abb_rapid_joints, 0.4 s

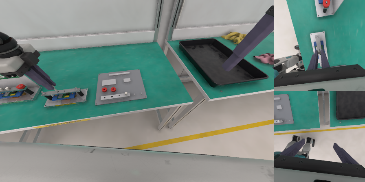R joints 135 61 -100 107 -59 111 -129, 360 -300 286, 0 0 -100, 0 -100 0, 128. L joints 113 80 -105 107 -83 97 -51, 391 426 111, 0 -1 -100, 98 21 0, 13. Torso joints 290. Base. Camera 143 5 443, 59 4 -81, 6 -100 0
T_ROB_R: MoveAbsJ [134.9,60.8,-99.6,107.3,-59.3,111.4,-129.4], vmax, fine, tool0;
T_ROB_R: g_MoveTo 128.0;
T_ROB_L: MoveAbsJ [113.5,80.4,-104.7,107.2,-83.5,96.9,-50.9], vmax, fine, tool0;
T_ROB_L: g_MoveTo 12.7;
Set_torso [289.8];
Set_base [0.0,0.0,0.0];

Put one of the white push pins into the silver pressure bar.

T_ROB_L: MoveAbsJ [112.6,80.7,-105.1,107.5,-84.3,95.9,-50.9], vmax, fine, tool0;
T_ROB_L: g_MoveTo 8.7;
Set_base [0.0,-0.1,0.0];
